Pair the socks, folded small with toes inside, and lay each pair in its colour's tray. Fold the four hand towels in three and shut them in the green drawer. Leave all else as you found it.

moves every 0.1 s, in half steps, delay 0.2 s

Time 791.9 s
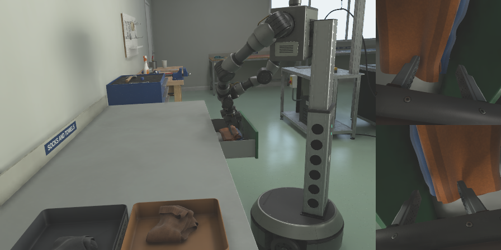C516 R574657783529596501404529499064e626571776 L574657740529596500596471501064e550550694

R496468500500500512496 L486498508500500516466
R497468499500500512500 L490500506500500516500e501492513
R496468498501500513495 L491502505500500516489
R497466499499500514500 L492508507499500517500
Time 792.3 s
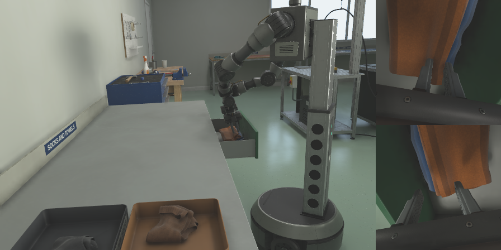C516 R572651783520598500402520499055e632575775 L572657741518598500598482502015e550549695

R502464499499500514495 L494516506499500517492
R505464497499500514500 L497522502500500519500
R507464496499500514497 L497524502500500516500
R508466498501500513500 L498522501500500512500
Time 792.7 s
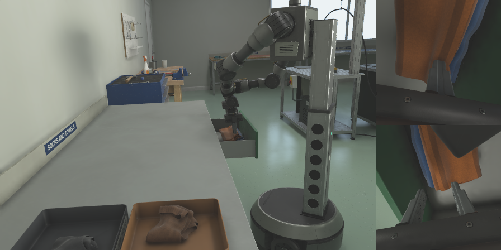C516 R572643783510599500401510499045e639579771 L570659743507600500600493502000e552549698

R510468497500500512496 L500518500
R511472496500500512500 L503516501
R511472496500500512497 L504516500
R512474497500500512500 L506514499
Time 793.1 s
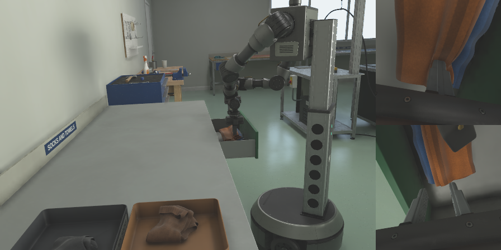C516 R574636782501600500400501499038e645582766 L570664743500600500600500502000e556552700

R512476497500500512500 L504510500
R508486498500500507500 L503506501
R503494501 L502504499
hold
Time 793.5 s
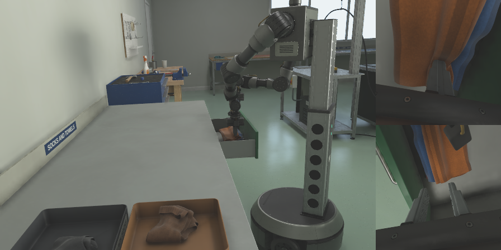C516 R576631782492600500400492499035e651584760 L571666743500600500600500502000e559554700

R500500500500500500500
L500502500
hold
R506500499499500503500 L502496499
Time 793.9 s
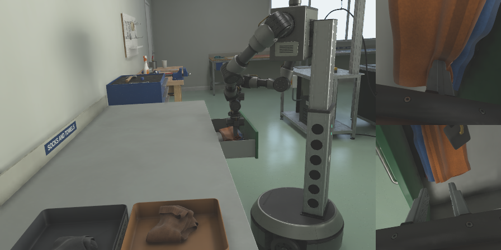C516 R576631782492600500400492499035e651584759 L571666743500600500600500502000e559554700

R515498498499500510500 L502484499
R524496497499500514497 L503472501
R531496498499500514500 L503462501
R536498494500500516500 L502454499500500500510
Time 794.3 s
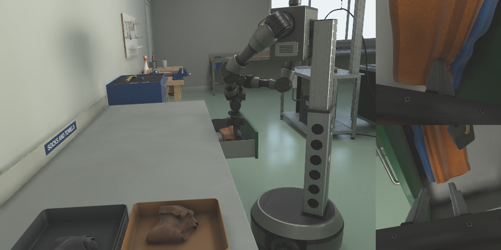C516 R578631781487599500401487499035e653585757 L571664743500600500600500502000e558553700

R540500492500500519500 L498446497e462468495
R546502491501500521500 L497436490499500503520e458462493
R549504489499500522500 L497426488e457458491
R551504488499500522500 L497422483499500503510e458458488
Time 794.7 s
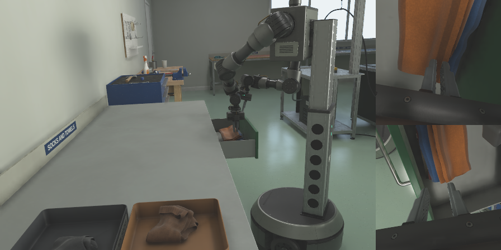C516 R586630780475597499403475499032e664587751 L571654742499600500600501502016e552549698

R552504485499500522497 L498422480499500503500
R552506485500500519500 L494422475499500503510
R550508482500500516500 L492424472499500503500
R550514479501500513500e594486490 L489424467499500503509e463452485
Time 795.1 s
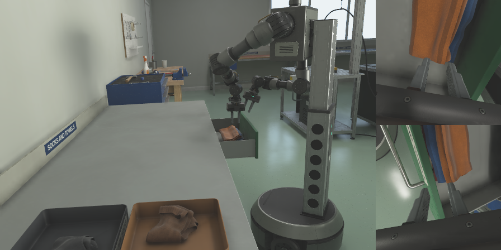C516 R596631778461592499408461499032e678586741 L571638739497600500600503502037e543540696

R549518473499500514500 L490424460499500503500e462436490
R547522469499500514500 L488424453499500503510e460420496
R543524467499500514500 L486430445498500504500e462416495
R536528467500500512500 L487436440498500504510e466428486
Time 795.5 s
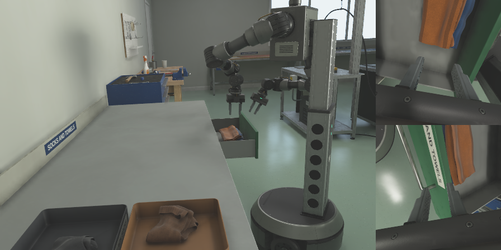C516 R606634773452588499412452499029e696584738 L569623732495600501600505502056e535530693

R532534467501500509500 L487442436e468438475
R524540467 L488448430498500501510e469444467
R521546464500500504500 L489452423498500501500
R515538470 L492466437
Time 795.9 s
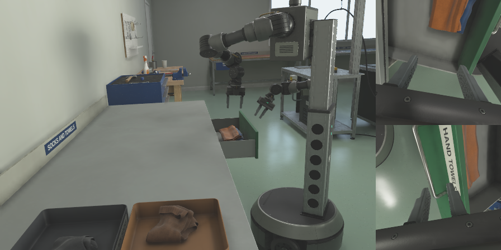C516 R614640766446584499416446499029e707579731 L566610720492600501600508502076e528515690

R510520485 L497484467
R502506496 L498496492
hold
hold
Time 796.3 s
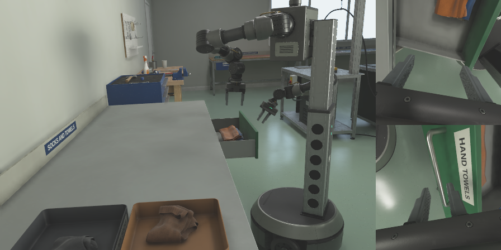C516 R616646761444583499417444499029e710576727 L565604709492600500600508502080e523508683

hold
hold
R491512501
R480526502
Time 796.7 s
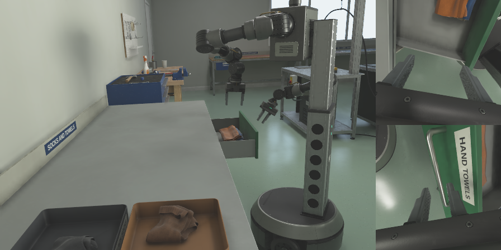C516 R616647761444583499417444499029e710576727 L565604710492600500600508502080e523508683

R473534502501500502500
R474536499
R474536499
R476536498
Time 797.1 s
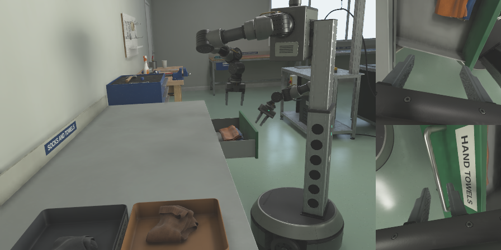C516 R612652762444583499417444499029e707578728 L565604710492600500600508502080e523508683

R484524500
hold
hold
hold
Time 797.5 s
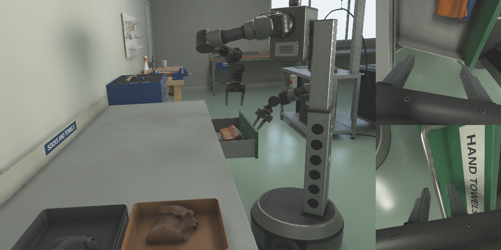C516 R608658762444583499417444499029e702580730 L565604710492600500600508502080e523508683

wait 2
R500500500500502500496
hold
R500500500500500500496
hold
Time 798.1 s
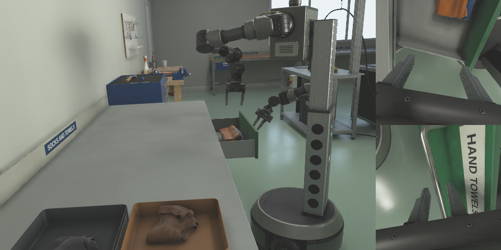C516 R608658762444583500417444499026e702580730 L565604710492600500600508502080e523508683

R500500500500500500496
hold
R500500500500500500496
hold
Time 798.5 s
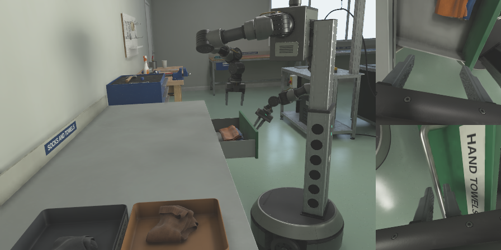C516 R608658762444583500417444499018e702580730 L565604710492600500600508502080e523508683

R500500500500500500496
hold
R500498500500500500497
hold
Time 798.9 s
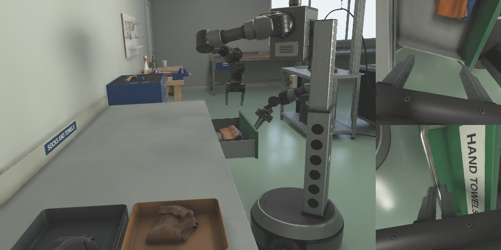C516 R608658762444583500417444499010e702580730 L565604710492600500600508502080e523508683

R500500500500500500497
hold
hold
hold
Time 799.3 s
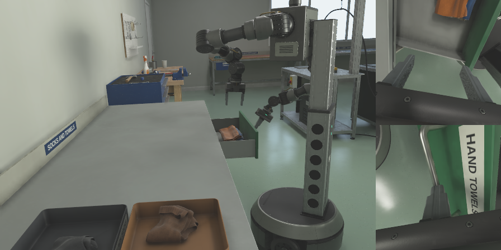C516 R608658762444583500417444499000e702580730 L565604710492600500600508502080e523508683

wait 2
R516510500
R529520499499498498500
R522526498
R500526500
R487522501e480506502
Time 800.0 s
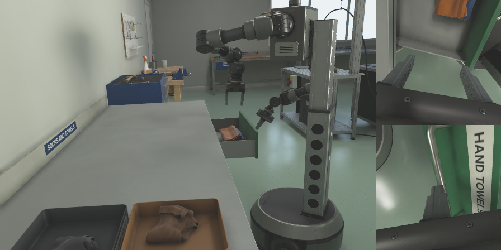C516 R611660762444583499417444499000e703580731 L565604710492600500600508502080e523508683

R484516500
R486508499
R488500500
R490498499
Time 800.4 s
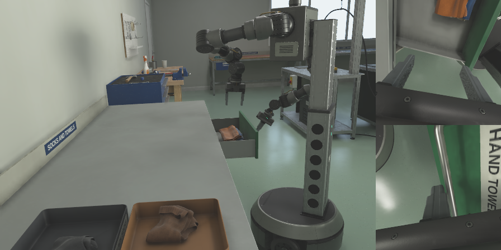C516 R610664762444583499417444499000e701581732 L565604710492600500600508502080e523508683

R486498499
R477498500
R471498499
R464498498
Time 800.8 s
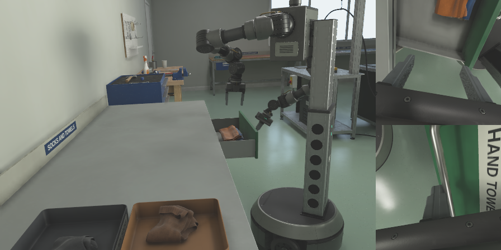C516 R608665762444583499417444499000e699582732 L565604710492600500600508502080e523508683

R457498498
R452498498
R450496498e471510525
R445496498e467512527
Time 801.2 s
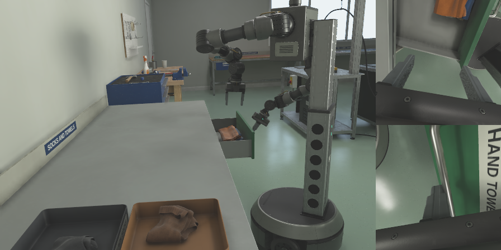C516 R602665762445583499417445499000e694583733 L565604710492600500600508502080e523508683

R445496498
R445496498
R445496498e460506519
R445496498e462508530
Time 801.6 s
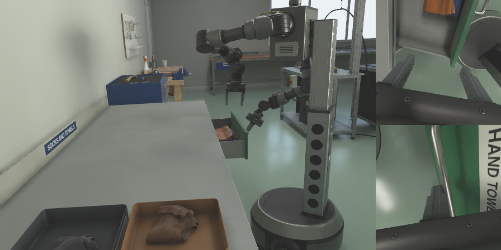C516 R591665761445583499417445499000e687585737 L565604710492600500600508502080e523508683

R445496498
R445496498
R445496498e457502521
R445496498e458502530
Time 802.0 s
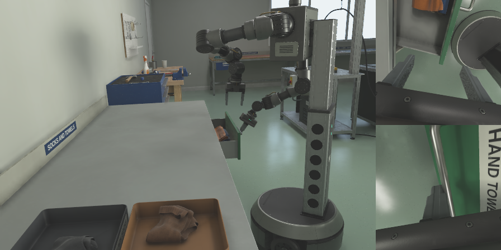C516 R580665761445583499417445498000e678586742 L565604710492600500600508502080e523508683

R447496497e457500526
R447496497
R447496497e453496519
R450496498e455496527
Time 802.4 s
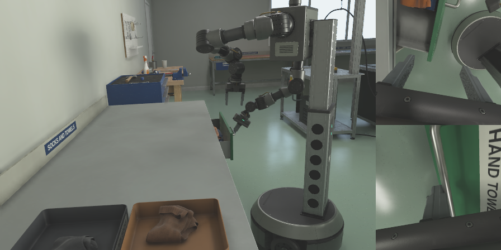C516 R569665761445583499417445499000e668587747 L565604710492600500600508502080e523508683

R454496497e461496524
R460496499e464494522
R464496498e468494524
R471496499e474494523
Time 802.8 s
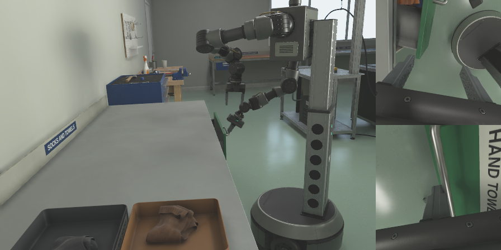C516 R559665761445583499417445499000e659586752 L565604710492600500600508502080e523508683

R476494498e480494517
R481496500e483496515
R485496498e487496513
R492496498
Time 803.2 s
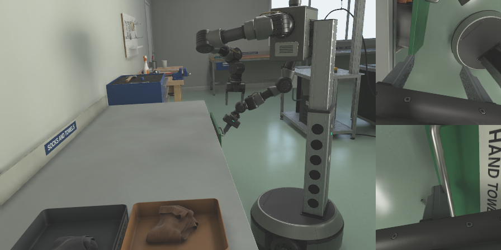C516 R552665761445583499417445499000e652584756 L565604710492600500600508502080e523508683

R497496499
L502500499
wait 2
R497494499
R493492500499500503500
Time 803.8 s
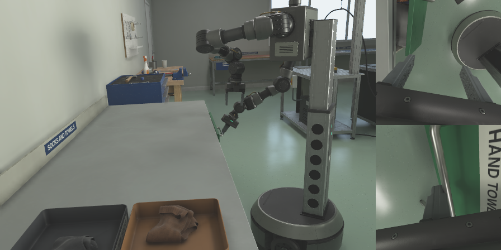C516 R550665761445583499417445499000e650584758 L565604710492600500600508502080e523508683

R488490500
R486490499
R484490500
R486490499
R487490501e492496510
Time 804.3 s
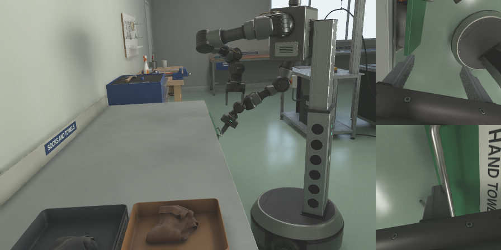C516 R549665761445583499417445499000e649583758 L565604710492600500600508502080e523508683

R487490501e491496512
R486490499e491496512
R488490500e491498512
R488490500e491496512
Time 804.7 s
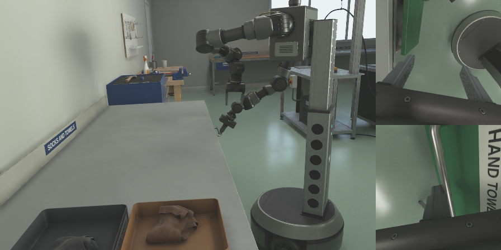C516 R546665761445583499417445499000e645582759 L565604710492600500600508502080e523508683

R488492500e490496511
R486492499e490496511
R486492499e490496511
R500500500500500500500
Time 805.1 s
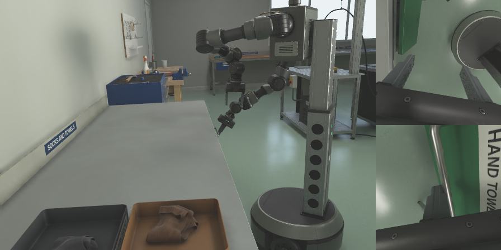C516 R544665761445583499417445499000e642581762 L565604710492600500600508502080e523508683

hold
hold
hold
hold
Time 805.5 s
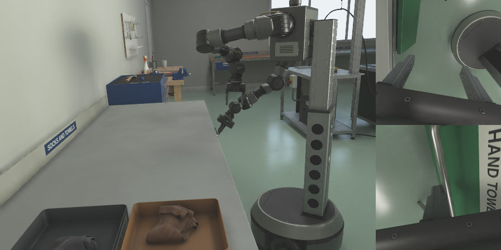C516 R543665761445583499417445498000e641581763 L565604710492600500600508502080e523508683

hold
R502500499
R512500500
R528500500
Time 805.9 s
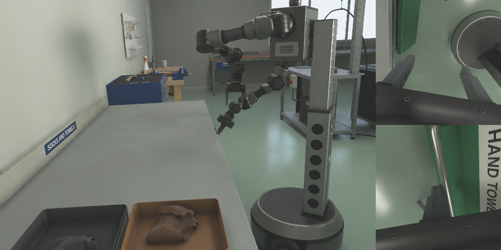C516 R543665761445583499417445498000e641581763 L565604710492600500600508502080e523508683

R554494500e570524493
R576486503500502500520e595528494
R581476503e600524500
R578472505501500497540e592518505
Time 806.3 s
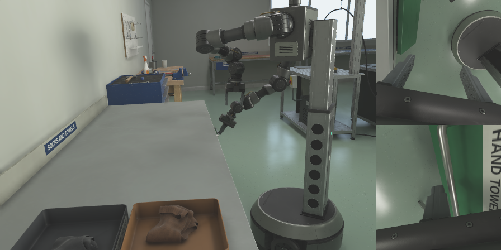C516 R548664760444583499417444499000e648583763 L565604709492600500600508502080e523508683

R572466508501500495500e582514504
R567462511500500493539
R562460510499500494500
R559458509499500494523
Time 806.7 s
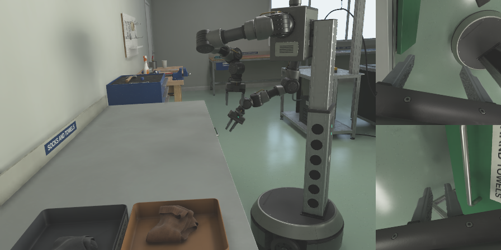C516 R563658761445584499416445499029e667587763 L565604710492600500600508502080e523509683

R556456508500500493500
R554456507500500493514
R548454511500500493500
R544454511500500493500
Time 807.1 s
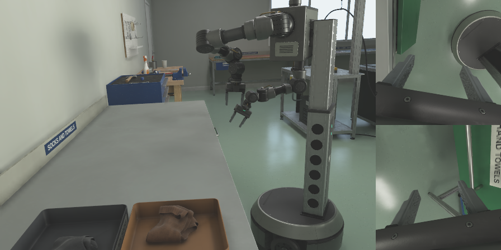C516 R575648763449586499414449499066e680588764 L565604710492600500600508502080e523508683

R527470507
hold
hold
hold
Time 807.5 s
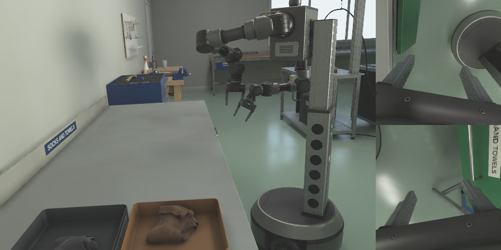C516 R583640765452588499412452499080e687587764 L565604710492600500600508502080e523508683

hold
E502499
E515494
E539483
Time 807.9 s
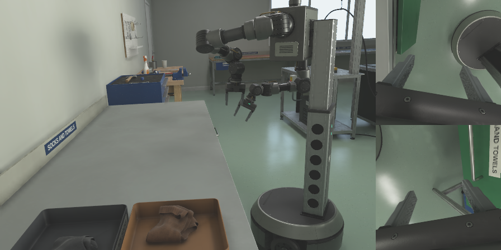C516 R583640765452588499412452499080e687587764 L565604710492600500600508502080e523508683

E571469
E602456
E628444
R500498500499500498500 E646437
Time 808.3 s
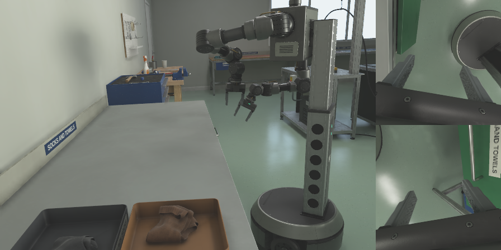C516 R583640765452588499412452499080e687587764 L565604710492600500600508502080e523508683

E654433
E652434
E639440
E617449
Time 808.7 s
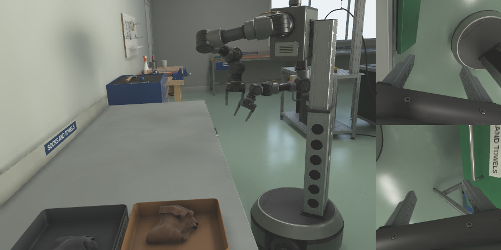C516 R583640765453588499412453499080e686588764 L565604710492600500600508502080e523508683

E587462
E553477
hold
hold
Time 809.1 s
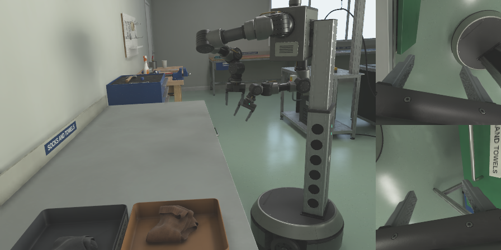C516 R583640765453588499412453499080e686588764 L565604710492600500600508502080e523508683

hold
hold
hold
hold
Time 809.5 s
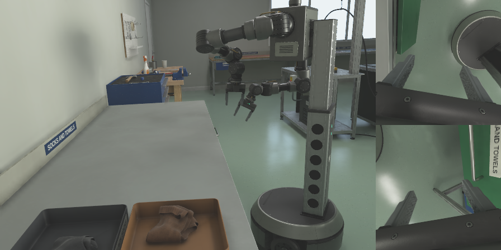C516 R583640765453588499412453499080e686588764 L565604710492600500600508502080e523508683

hold
hold
hold
hold
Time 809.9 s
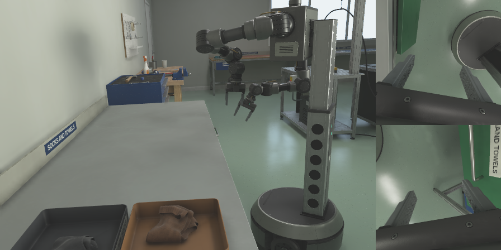C516 R583640765453588499412453499080e686588764 L565604710492600500600508502080e523508683

hold
hold
hold
hold
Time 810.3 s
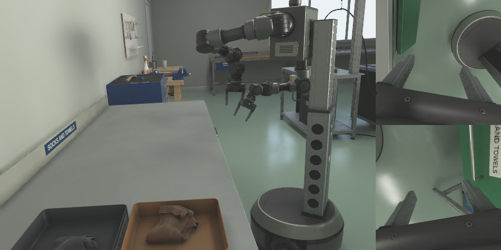C516 R583640765453588499412453499080e686588764 L565604710492600500600508502080e523508683

done
